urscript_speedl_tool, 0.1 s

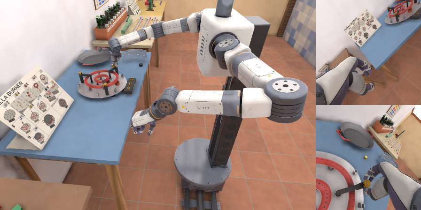R -321 706 1359, 0 100 0, -22 0 98, 18, tips 9 29 124, 26 60 125, 4 65 126, -10 43 56, -22 42 51. L -58 597 570, 0 100 1, 95 0 -31, 25, tips 15 -27 124, 24 -67 126, 7 -67 126, -10 -40 66, -21 -40 60. Base. Camera 819, 0 63 78, 100 1 0

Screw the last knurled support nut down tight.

speedl(in_tool([0.000, 0.000, -0.008, 0.00, 0.00, 0.00]), a=5) # right
rq_move(157) # right
set_thumb([0.023, -0.048, 0.001]) # right
set_index([-0.004, 0.057, 0.002]) # right
set_middle([0.008, 0.028, -0.001]) # right
set_ring([0.005, -0.016, 0.021]) # right
set_little([-0.004, -0.005, 0.020]) # right
speedl(in_tool([0.000, 0.000, 0.000, 0.00, 0.00, 0.00]), a=5) # left
rq_move(189) # left
set_thumb([0.000, 0.000, 0.000]) # left
set_index([0.000, 0.000, 0.000]) # left
set_middle([0.000, 0.000, 0.000]) # left
set_ring([0.000, 0.000, 0.000]) # left
set_little([0.000, 0.000, 0.000]) # left
set_base([0.000, 0.000, 0.00])
